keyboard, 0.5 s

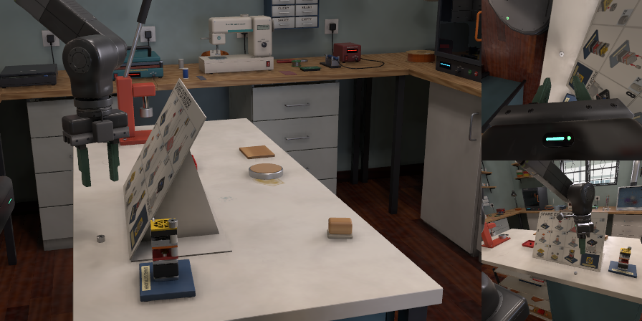R -271 375 1135, 0 100 -1, 83 0 56, 44. Base. Camera 519, 0 29 96, 100 2 0

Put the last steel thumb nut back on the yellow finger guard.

> a14 f76 w23 q26
